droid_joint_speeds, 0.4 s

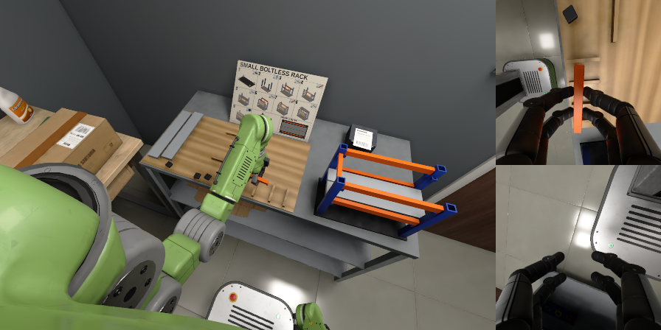R joints -20 -9 -11 53 151 45 95, 158 -220 516, -1 -21 -98, -31 93 -19, 40, tips 18 -28 147, 18 28 147, -18 28 147, -18 -28 147. L joints -7 -8 56 63 124 143 -56, 504 146 949, 2 0 -100, 99 -11 2, 8, tips 19 12 146, 18 -13 146, -18 -13 146, -18 12 146. Torso joints 789. Base. Head 20 55. Camera 99 25 1625, 54 20 -82, 34 -94 0

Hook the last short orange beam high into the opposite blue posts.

[-0.01, 0.05, -0.02, -0.08, 0.00, -0.05, 0.05, 0.68, 0.000, 0.000, 0.000, 0.000, 0.000, 0.000, 0.000, 0.000, 0.000, 0.000, 0.000, 0.000, -0.43, 0.22, 0.61, -0.69, -0.22, 0.26, -0.47, 1.00, 0.000, 0.000, 0.000, 0.000, 0.000, 0.000, 0.000, 0.000, 0.000, 0.000, 0.000, 0.000, 0.009, 0.000, 0.000, 0.000, 0.00, 0.00]
